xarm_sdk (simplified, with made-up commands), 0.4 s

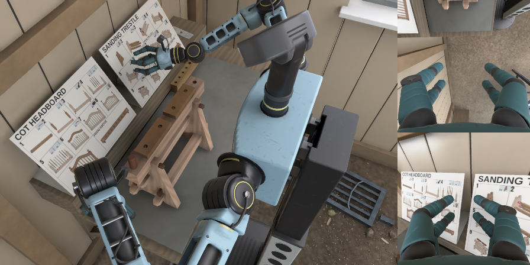R 609 -213 347, 89 40 -19, 40 -91 -8, 34, tips 19 -25 131, 19 25 131, -19 25 131, -19 -26 131. L 334 360 395, 10 -1 -99, -99 3 -10, 72, tips 19 44 131, 19 -44 131, -19 -44 131, -19 44 131. Base. Camera -14 578 1201, 26 -55 -80, -91 -42 0
right.set_servo_cartesian([608.8, -213.4, 347.2, -157.2, -77.9, 1.1])
right.set_gripper_position(262)
right.move_thumb(18.6, -25.4, 131.2)
right.move_index(18.6, 25.3, 131.1)
right.move_middle(-18.6, 25.5, 131.1)
right.move_ring(-18.6, -25.7, 131.2)
left.set_servo_cartesian([333.9, 359.7, 394.6, -174.2, -0.4, -92.0])
left.set_gripper_position(550)
left.move_thumb(18.6, 44.1, 130.6)
left.move_index(18.6, -44.3, 131.1)
left.move_middle(-18.6, -43.9, 131.0)
left.move_ring(-18.6, 44.4, 130.5)
base.move(0.0, 0.0, 0.0)

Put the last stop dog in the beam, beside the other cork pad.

right.set_servo_cartesian([590.9, -329.2, 296.9, -164.8, -71.9, -3.0])
right.move_thumb(18.6, -25.3, 131.4)
right.move_index(18.6, 25.7, 131.2)
right.move_middle(-18.6, 25.0, 131.0)
right.move_ring(-18.6, -25.8, 131.1)
left.set_servo_cartesian([333.8, 359.4, 394.7, -174.2, -0.3, -92.0])
left.set_gripper_position(553)
left.move_thumb(18.6, 44.3, 130.6)
left.move_index(18.6, -44.5, 131.1)
left.move_middle(-18.6, -44.0, 131.0)
left.move_ring(-18.6, 45.0, 130.4)
